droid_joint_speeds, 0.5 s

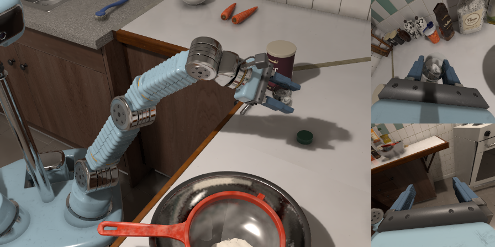R joints 0 -38 -18 119 42 60 106, 337 -280 936, 73 64 -26, 64 -76 -10, 94. L joints 22 10 -7 29 130 -75 -16, 347 708 1093, 20 84 -50, 65 -50 -58, 46. Torso joints 244. Camera 1061 350 1681, -76 12 -64, 20 98 -5

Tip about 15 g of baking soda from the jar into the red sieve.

[0.00, 0.00, 0.00, 0.00, 0.00, 0.00, 0.00, 0.00, -0.30, 0.17, 0.16, -0.01, -0.22, 0.12, -0.35, 0.62, 0.000]
